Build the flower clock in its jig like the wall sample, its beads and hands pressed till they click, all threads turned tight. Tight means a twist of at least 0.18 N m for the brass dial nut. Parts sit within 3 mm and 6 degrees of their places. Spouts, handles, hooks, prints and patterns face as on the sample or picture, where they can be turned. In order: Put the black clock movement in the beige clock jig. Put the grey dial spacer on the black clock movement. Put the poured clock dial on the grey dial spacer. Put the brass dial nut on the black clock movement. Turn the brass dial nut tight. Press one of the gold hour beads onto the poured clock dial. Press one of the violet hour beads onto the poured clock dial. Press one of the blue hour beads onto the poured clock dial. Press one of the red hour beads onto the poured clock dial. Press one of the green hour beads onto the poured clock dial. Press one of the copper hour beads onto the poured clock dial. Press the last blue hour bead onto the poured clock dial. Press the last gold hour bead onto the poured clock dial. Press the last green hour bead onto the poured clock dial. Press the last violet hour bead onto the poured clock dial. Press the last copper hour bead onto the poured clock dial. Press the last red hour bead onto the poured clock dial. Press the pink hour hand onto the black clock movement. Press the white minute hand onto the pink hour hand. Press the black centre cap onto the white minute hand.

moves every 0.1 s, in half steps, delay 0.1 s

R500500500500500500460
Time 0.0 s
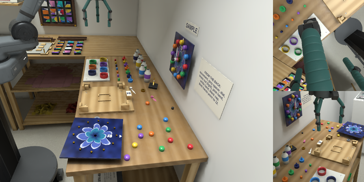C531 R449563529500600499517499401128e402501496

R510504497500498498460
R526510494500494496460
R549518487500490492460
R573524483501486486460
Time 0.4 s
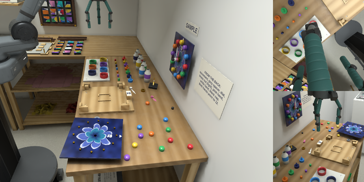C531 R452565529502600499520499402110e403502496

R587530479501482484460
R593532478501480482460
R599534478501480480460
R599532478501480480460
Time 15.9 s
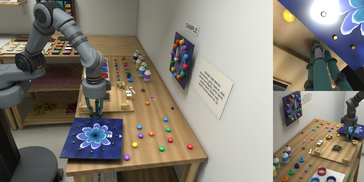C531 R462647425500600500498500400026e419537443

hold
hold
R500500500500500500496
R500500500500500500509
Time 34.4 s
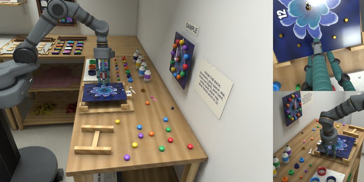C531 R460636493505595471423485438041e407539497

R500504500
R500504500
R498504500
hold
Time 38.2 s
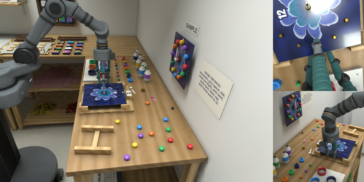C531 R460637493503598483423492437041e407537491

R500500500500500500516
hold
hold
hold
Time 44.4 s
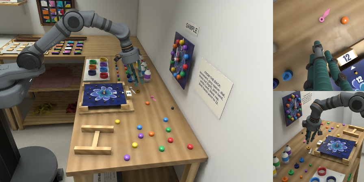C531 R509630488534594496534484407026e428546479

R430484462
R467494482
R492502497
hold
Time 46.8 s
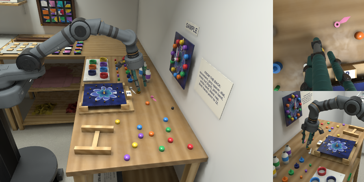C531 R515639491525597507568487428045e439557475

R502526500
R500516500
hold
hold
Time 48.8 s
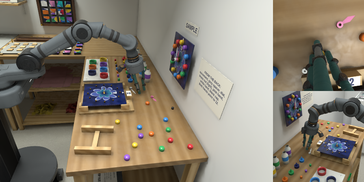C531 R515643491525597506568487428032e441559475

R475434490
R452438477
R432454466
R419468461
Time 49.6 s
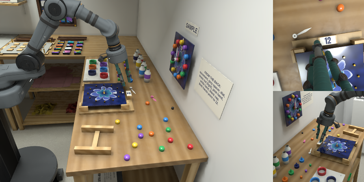C531 R490625479526596507568486428032e418534468

R415482457
R421486461e433474490
R432492466
R453502479
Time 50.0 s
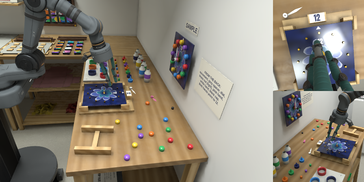C531 R472622470526596507568487428032e401526463

R477510487
R494510492
R498504498
R498500500
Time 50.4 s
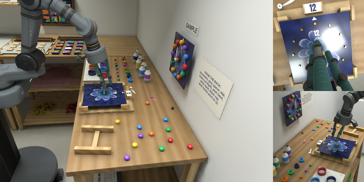C531 R467623467525597507568487428032e396525463

hold
hold
R498514500
R496528500
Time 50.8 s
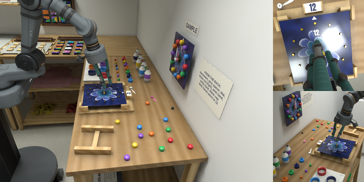C531 R467623467525597507568487428032e396525463

R498536500
R500538498
R500530500
R498520500
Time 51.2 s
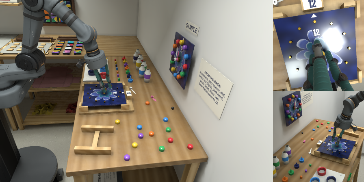C531 R467631467525597507568487428032e400526463

R500514500
R500512500
hold
hold
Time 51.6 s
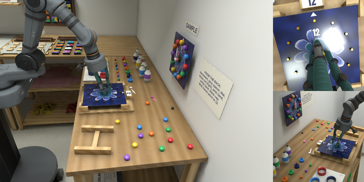C531 R467634467525597507568487428032e402526463

R500502500500500500511
hold
hold
hold
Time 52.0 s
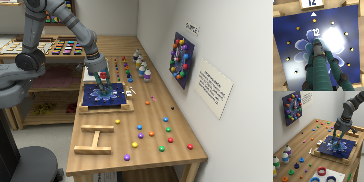C531 R467634467525597507568487428037e402526463

R500498500500500502500
R500490500498500504500
R498480500499502508500
R498470500497506516500
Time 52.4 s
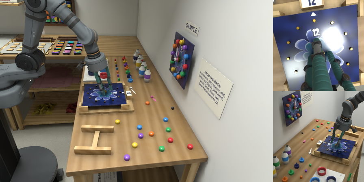C531 R467633467523597506568488428043e402526463

R498466498496508524496
R496468500494510526500
R494472500494510524500
R492486499497506518500
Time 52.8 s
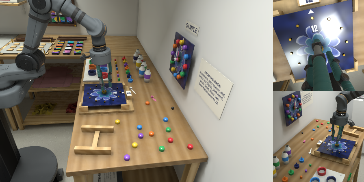C531 R466626467507600501565497424039e406528464

R492502499499502510500
hold
R498502500500500502500
hold
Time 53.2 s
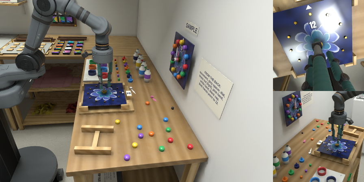C531 R465625467500600500563500423039e410529464

hold
R502512500
R500524500
R500534500
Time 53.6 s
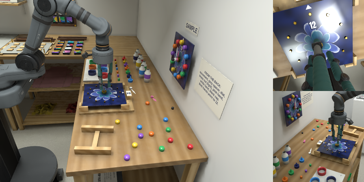C531 R465627467500600500563500423039e411530464

R502536498
R500530500
R500520500
R500510500
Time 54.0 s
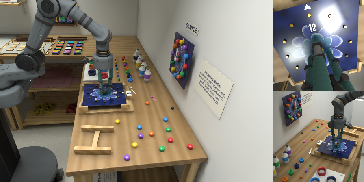C531 R465634467499600500563501423039e414531464

hold
hold
R500500500500500500485
hold
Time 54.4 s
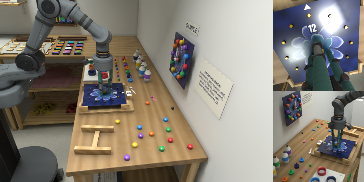C531 R465634467500600500563500423039e414532464

hold
hold
hold
hold
R500500500500544500494
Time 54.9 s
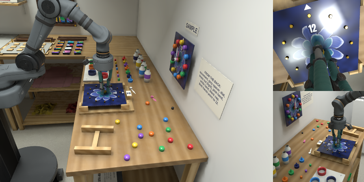C531 R465634467500600500563500423025e414532464

R500500500500586500500
R500500500500602500500
R500500500500602500500
R500500500500602500500
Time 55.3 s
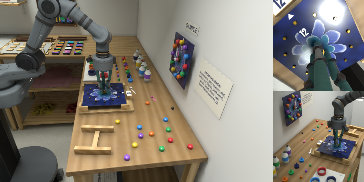C531 R465635467500600500519500402025e414532465

R500500500500602500500
R500500500500602500500
R500500500500602502500
R500500500500602502500
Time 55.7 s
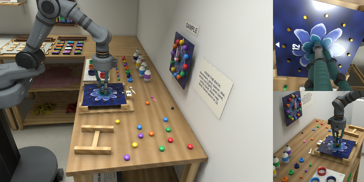C531 R465635467500600500446500416024e413533468

R500502500500602500500
R500502500500602500500
R500500500500602500500
R500500500500602500500
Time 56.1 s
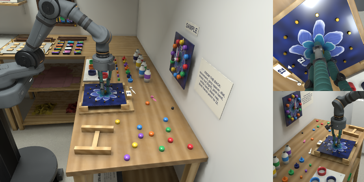C531 R465635467500600500403500476024e413534469

R500500500500602500500
R500500500500602500500
R500500500500602500500
R500500500500602500500
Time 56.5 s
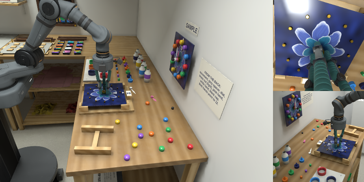C531 R465635467500600500413500550024e412535471

R500500500500602500500
R500500498502602500500
R500500498502596500500
R500502498500560500500
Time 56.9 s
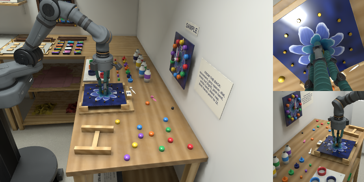C531 R465635467500600500472500596024e412536472

R500502500498522500500
hold
hold
R500500498502500500510
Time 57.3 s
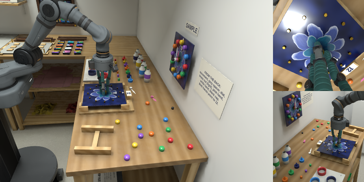C531 R465635467500600499499501600024e412537473

hold
hold
R502500500
R500500502500492500500
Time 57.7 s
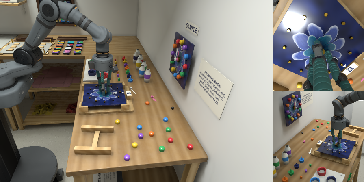C531 R465635466500600500499500600035e412536472

R500500502500454500500
R500500500500416500500
R500500500500398500500
R500500500500394498500
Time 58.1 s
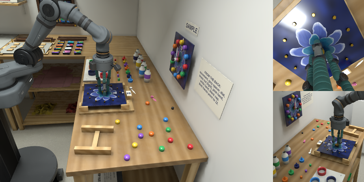C531 R465635467500600500467500594035e412536472

R500500500500392498500
R500500500500392500500e502500498
R500500500500392500500
R500500500500392500500
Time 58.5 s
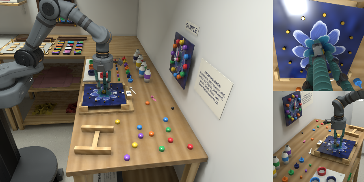C531 R465635467500600500414500551035e412535471

R500500500500392500500
R500500500500394500500
R500500500500394500500
R500500500500392500500
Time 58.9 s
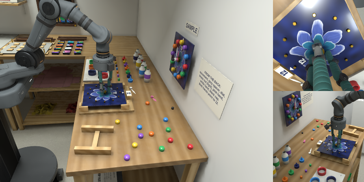C531 R465635467500600500407500465035e413534469

R500500500500392500500
R500500500502394500500
R500500500502394500500
R500500498500392500500
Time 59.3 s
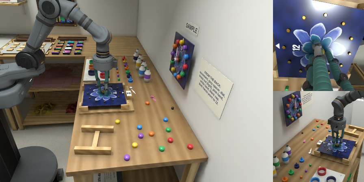C531 R465635467500600500460500408035e413533467

R500500500500392500500
R500500502500394500500
R500500500500394500500
R500500500500394500500
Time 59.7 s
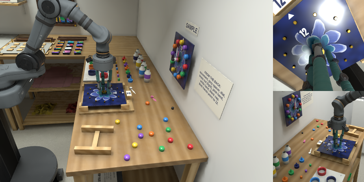C531 R465635467500600500538500408035e414532465

R500500500500392500500
R500500500500394500500
R500500500500394500500
R500500500500394500500
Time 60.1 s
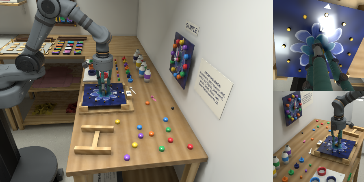C531 R465635467500600499589500454035e414531462

R500500500500392500500e502500494
R500500500500392500500
R500500502500392500500
R500500498500402500500
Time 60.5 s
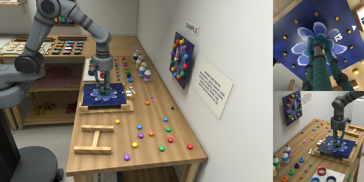C531 R465635467500600500591500541035e414531460

R500500498500438500500
hold
hold
R500500500500500500490
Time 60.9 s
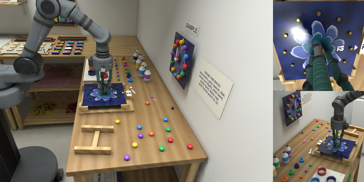C531 R465635467500600500562500578035e415531459

hold
hold
hold
R500500500500508500496
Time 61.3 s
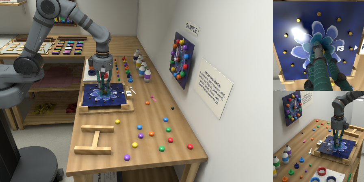C531 R465635467500600500562500578026e415531459

R500500500500546500500
R500500500500586500495
R500500500500608500500
R500500500502612502500
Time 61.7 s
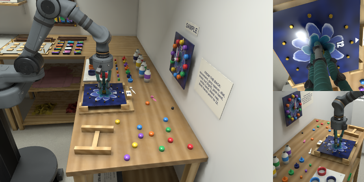C531 R465635467500600500584500554025e414531460

R500500500502610500500
R500500500500610500500
R500500500500610500500
R500500500500610500500
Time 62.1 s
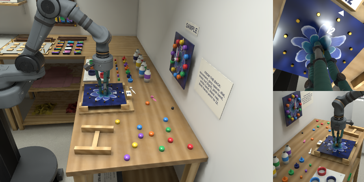C531 R465635467500600500597500475024e414531462

R500500500502610500500
R500500500502610500500
R500500500500610500500
R500500500500610500500
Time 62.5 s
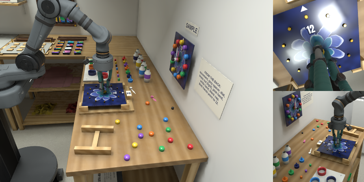C531 R465635467500600500548500412024e414532464

R500500500502610500500
R500500500502612500500
R500500500500610500500e497508516
R500500500500610500500
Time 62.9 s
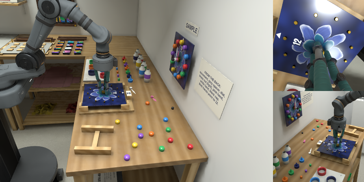C531 R465635467500600500468500405024e413532466

R500500500500610500500
R500500500500612500500
R500500500500612500500
R500500500500610500500
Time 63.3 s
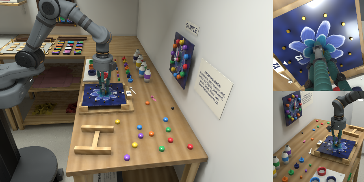C531 R465635467500600500409500459024e413534469

R500500500500610500500
R500500500500610500500
R502500500502610500500
R502500500502610500500
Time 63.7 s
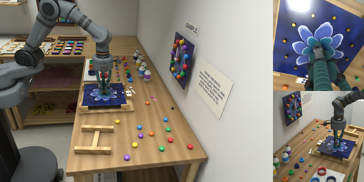C531 R465635467500600499408500539024e412535471

R502500500500610500500
R502500500500610500500
R502500500500610500500
R502500500500604500500
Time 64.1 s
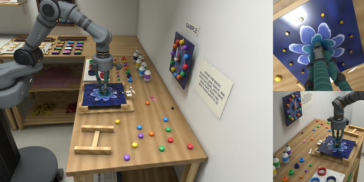C531 R465635467500600500466500594024e412536472

R502500500500566500500
R500500500500524500500
hold
hold
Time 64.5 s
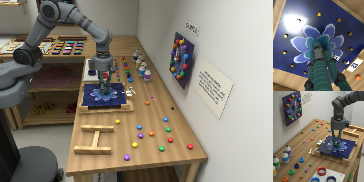C531 R465635467500600500515500599024e412537473

R500500500500500500510
hold
R500500500
hold
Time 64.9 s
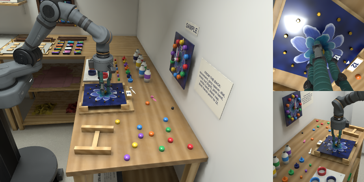C531 R465635467500600500515500599033e412537473

R500500500500492500500
R500500500500454500500
R500500500500414500500
R500500500500394500500
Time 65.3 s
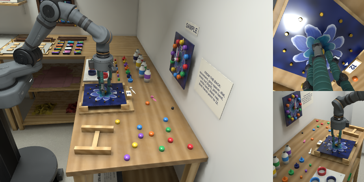C531 R465635467500600500501500600035e412537473

R500500500500390500500
R500500500500390500500
R500500500502390500500
R500500500502390500500
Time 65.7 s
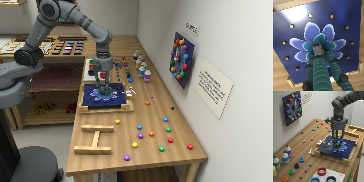C531 R465635467500600499429500570035e412536471

R500500498500390498500
R500500500500390498500
R500500500500390500500
R500500500500390500500
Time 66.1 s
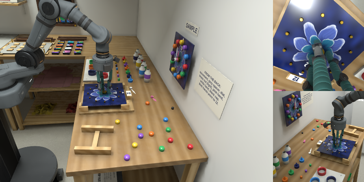C531 R465635467500600500400500495035e412534470

R500500500500390500500e502498496
R500500500500390500500
R500500500500390500500
R500500498500390500500
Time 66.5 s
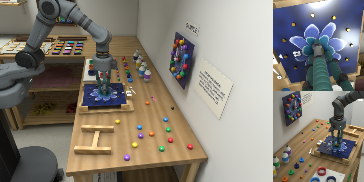C531 R465635467500600500435500424035e413533468

R500500500500390500500
R500500502500390500500
R500500500500390500500
R500500498500392500500
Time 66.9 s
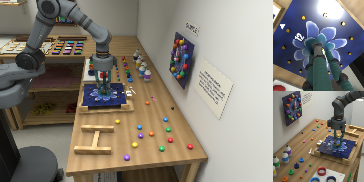C531 R465635467500600500512500401035e413532466

R500500500500392500500
R500500502500390500500
R500500500500388500500
R500500500500390500500
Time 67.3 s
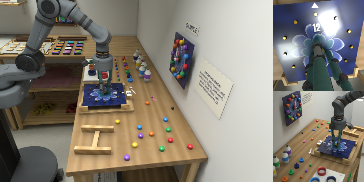C531 R465635467500600500581500441035e414532463

R500500500500392500500
R500500500500392500500
R500500500500390500500e504500494
R500500500500390500500
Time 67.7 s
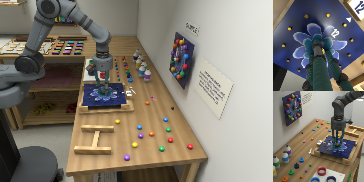C531 R465635467500600500598500518035e414531460

R500500502500398500500
R500500500500434500500
R500500498
hold
